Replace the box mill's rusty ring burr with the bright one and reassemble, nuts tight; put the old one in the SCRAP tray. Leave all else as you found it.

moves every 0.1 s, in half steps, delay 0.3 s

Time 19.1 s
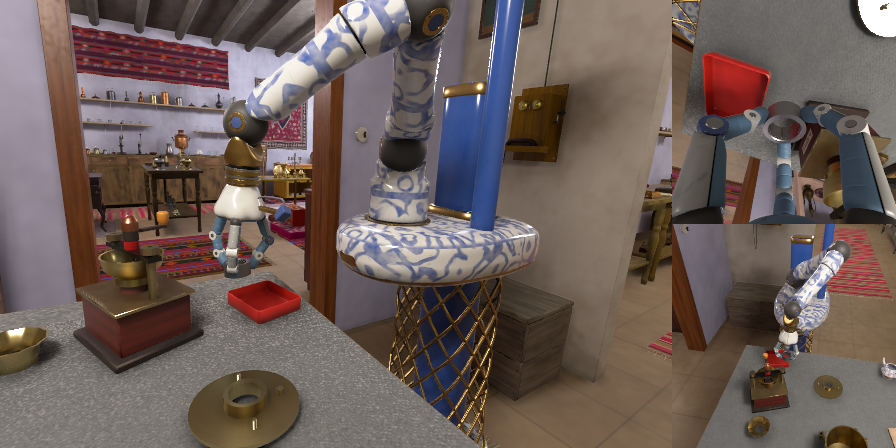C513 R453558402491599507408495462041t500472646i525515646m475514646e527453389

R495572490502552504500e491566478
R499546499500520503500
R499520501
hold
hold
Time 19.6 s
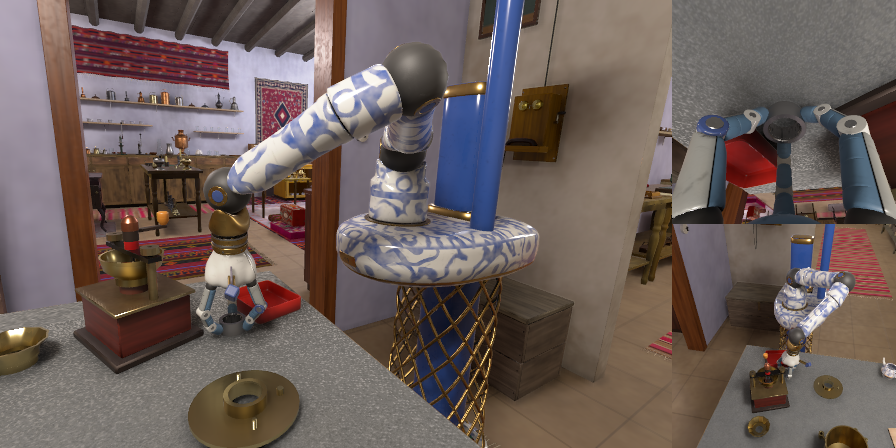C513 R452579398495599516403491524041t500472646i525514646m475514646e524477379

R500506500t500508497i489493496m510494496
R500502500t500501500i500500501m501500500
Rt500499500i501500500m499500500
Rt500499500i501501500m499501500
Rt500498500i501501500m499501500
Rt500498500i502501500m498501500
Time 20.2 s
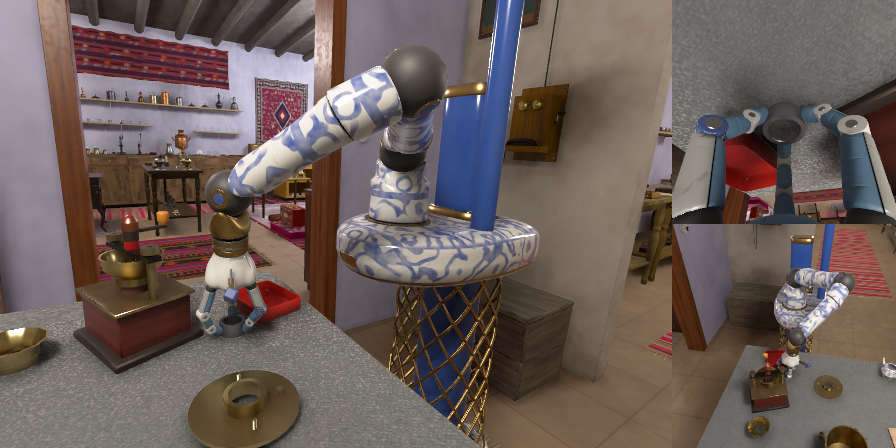C513 R452579398494599515403491524044t500471646i526515646m474515646e524476379

Rt500493500i505503500m495503500
Rm495503500
Rm496502500
R501502501i502501500e489476509
Re463440529
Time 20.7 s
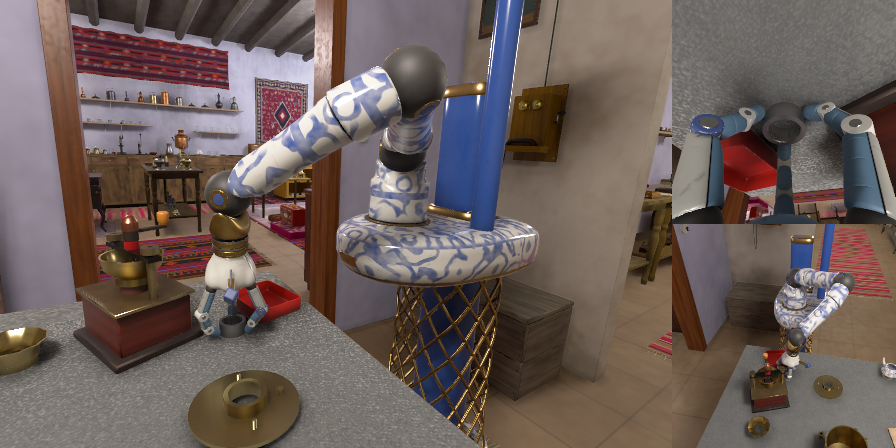C513 R452580398494599515403491524056t500464646i531518646m470518646e524476379

Rm499500500e447420543
R500500500e441426549
Re444436552
Re447448552
R500500500e450458549
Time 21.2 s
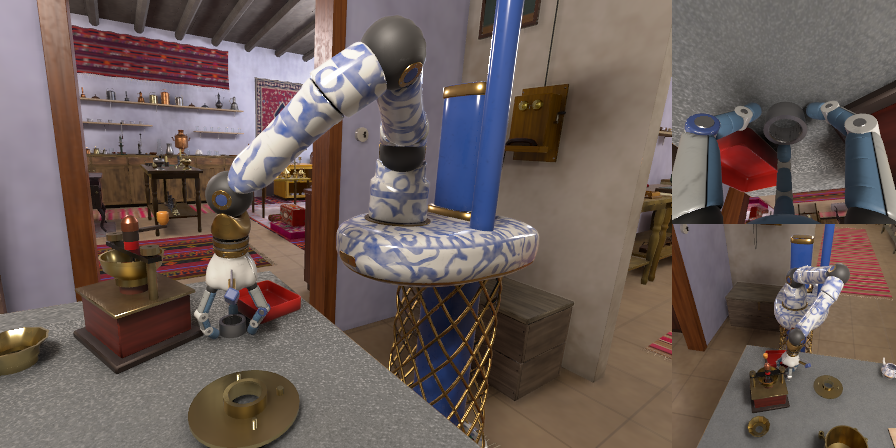C513 R452580399494599515403491524059t500462646i533518646m467519646e514462387

Re453464549
Re455472546
Re461478543
R500500500
hold
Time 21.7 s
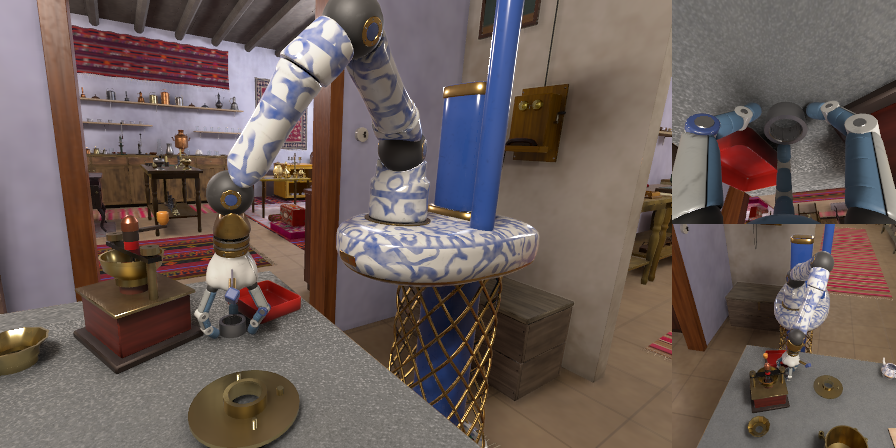C513 R452580399494599515403490523059t500462646i533518646m467519646e500452399

hold
hold
hold
R500478500497526503500t500505500i495498500m504497500
R497450500495554506500t500511500i491495500m509495500
R494418500492578509500t500501500i498499500m502499500
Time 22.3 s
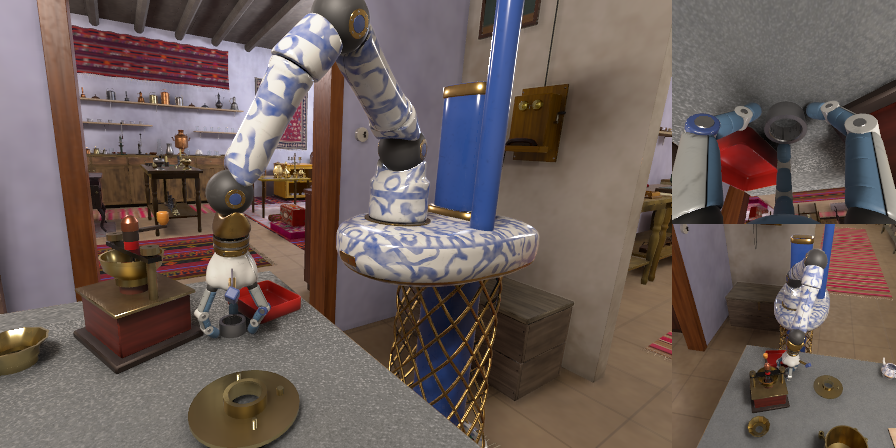C513 R452579398494599515403491523059t500462646i533518646m467519646e498450402

R487394499491596510500t500506499i492495498m509495498
R483384498492604509500t500504500i497498500m503498500
R474382495492608506500t500504501m503498501
R463384493492608506500t500500501m501500500
R452388494495608506500t500507498i490495497m510494497
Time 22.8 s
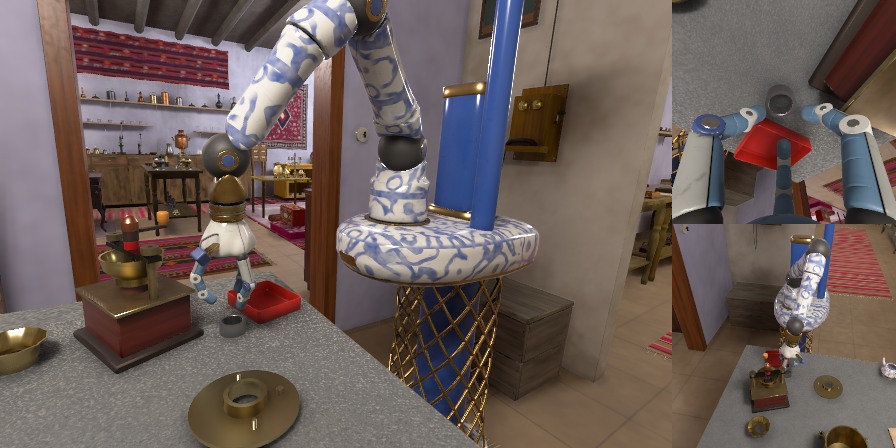C513 R450559398495599511438489578042t500470646i525514646m475514646e509439407

R437398492494606503500t500502500i499500500m501499500
R423406489494608503500t500505499i496498499m504498499
R409418490494608503500t500498501i503502502m497502502
R400430488494606500500
R398450488496600499500m497502501
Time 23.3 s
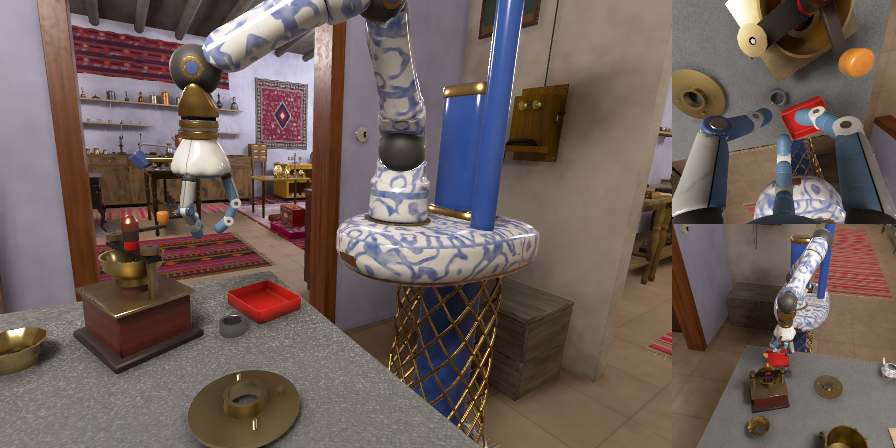C513 R438528396499600505534496594031t500476646i520512645m480511645e511437408

R405472489496588499500
R439502493497556500500t500499500i501500500
R474526498497524500500
R493526499
R497514500
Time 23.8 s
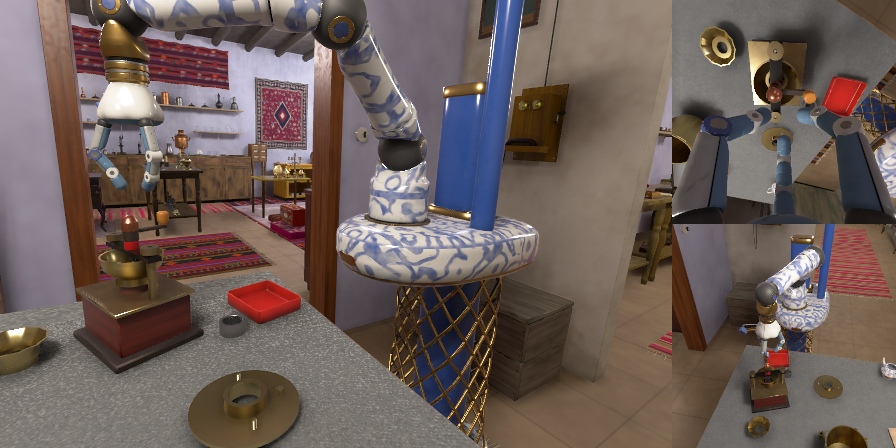C513 R413513393500600501595499532035t500475647i522513647m478513647e492451406

hold
R501504501
hold
hold
hold
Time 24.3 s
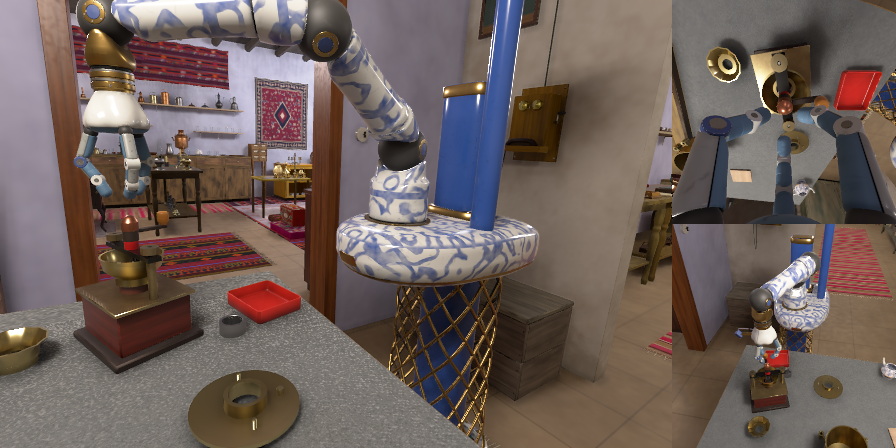C513 R411517393500600500597500526036t500474647i522513647m477513647e491453405

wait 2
R500518500
R503536500
R504546498
R503546500501502501500t500503500i497499500m502498500
R503540500t500505500i495497500m504497500
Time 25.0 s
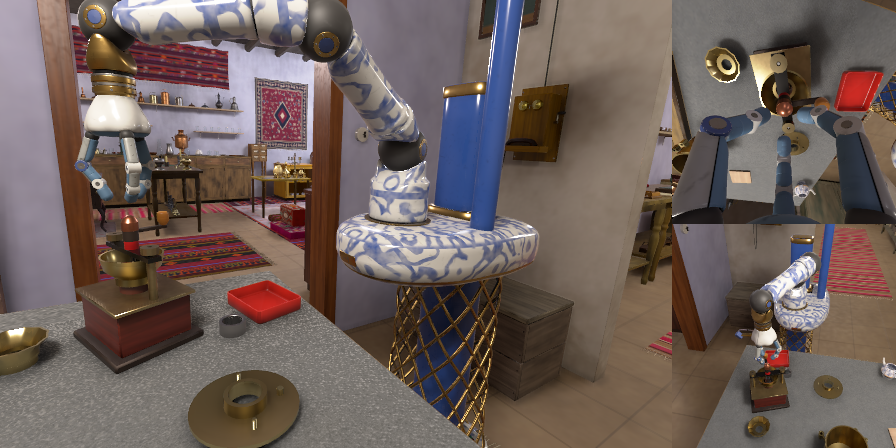C513 R412521393500600500596500526036t500474647i523513647m477513647e491454405

R501534499500500500500t500505500m504497500
R500520500t500505500i495497500m505498500
Rt500505500i495497500m505498500
Rt500505500i495497500m501500500
Rt500500499i495497500
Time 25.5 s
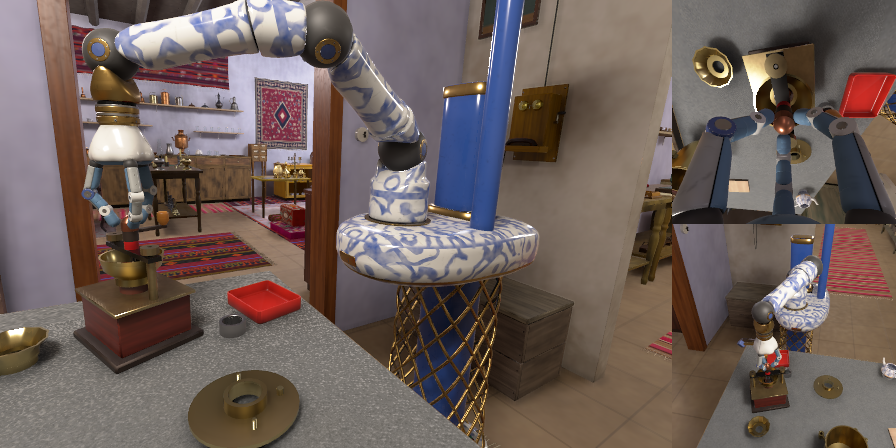C513 R412530392500600500597500526025t500480647i518510647m481510647e491456403

Rt500506497i492496496m509495496
Rt500511495i487493492m516491492
Rt500513495i486492491m517491491
Rt500512495
R503500500
hold
Rt500512494i485492491m516491491
R501500501t500514493i483491489m518490490
R501500501500474500500t500516492i480489487m521488488
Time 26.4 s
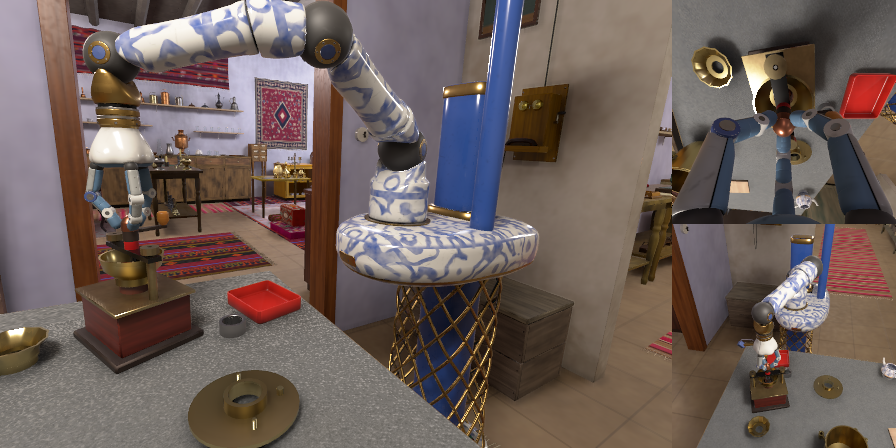C513 R412530393500600500597500526020t500482646i514508647m483509646e492456403

R500500500500428500500
R500500500499396501500i481489488m522489488
R501498499497388500500
R501498499497386500500e492488517
R501498499499384501500
R501498499499386501500
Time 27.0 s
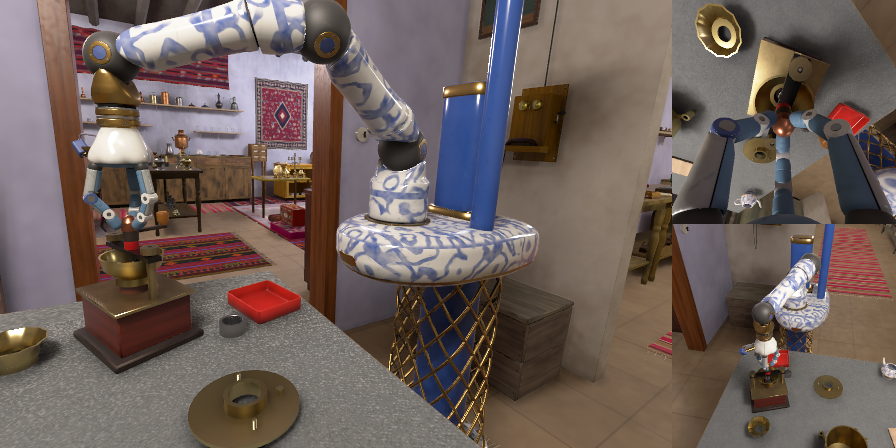C513 R412530392500600500560500580019t500482646i514508646m483508646e490453406

R501500499497386500500
R501498499497386500500
R501498499499386501500
R501498499499386501500
R503498500497386500500
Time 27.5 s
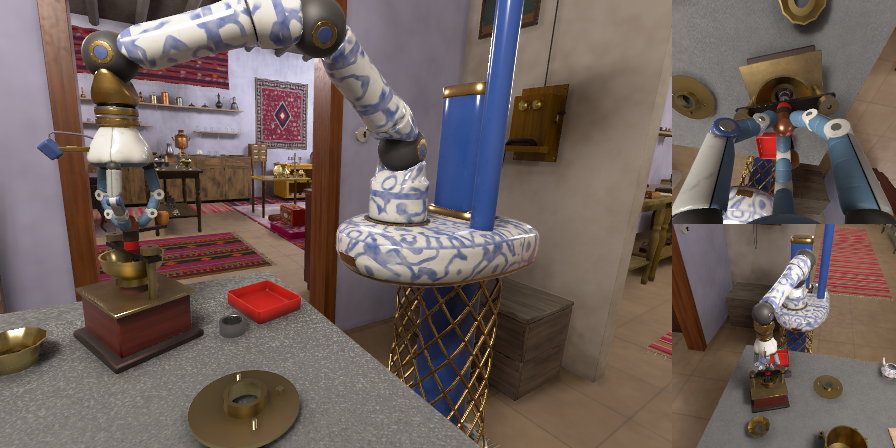C513 R412530392500600500457500590019t500483646i514508647m483509646e488450411

R503498500497386500500
R503498500497386500500
R503498500499386501500
R503498500499386501500e496490516
R503498500497386500500
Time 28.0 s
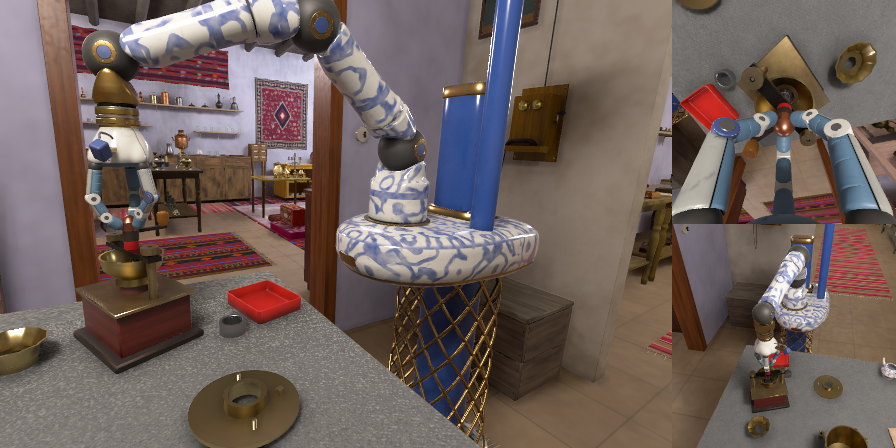C513 R412530392500600500400500505019t500483646i514508647m483509647e486447418

R503498500497386500500
R503498500497386500500
R503498500497386500500
R501498501499386499500
R503498503499386499500
